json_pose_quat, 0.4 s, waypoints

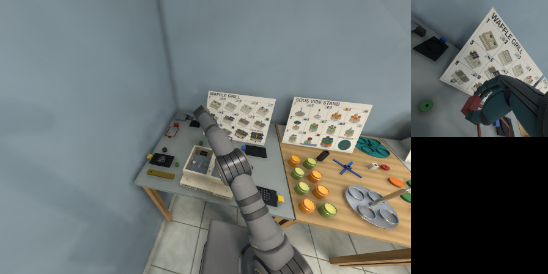R 615 271 138, -1 -1 -100, 92 -40 0, 31, tips 13 16 105, 20 59 105, 5 59 106. Base. Camera 19 177 694, 69 15 -71, 21 -98 0
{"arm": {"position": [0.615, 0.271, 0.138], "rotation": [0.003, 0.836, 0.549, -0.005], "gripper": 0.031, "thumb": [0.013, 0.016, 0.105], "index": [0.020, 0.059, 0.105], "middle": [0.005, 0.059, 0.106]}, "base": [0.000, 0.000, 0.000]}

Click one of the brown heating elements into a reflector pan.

{"arm": {"position": [0.577, 0.234, 0.198], "rotation": [0.005, 0.940, 0.340, -0.018], "gripper": 0.016, "thumb": [0.015, 0.033, 0.101], "index": [0.019, 0.050, 0.103], "middle": [0.005, 0.049, 0.102]}, "base": [0.000, -0.001, 0.000]}
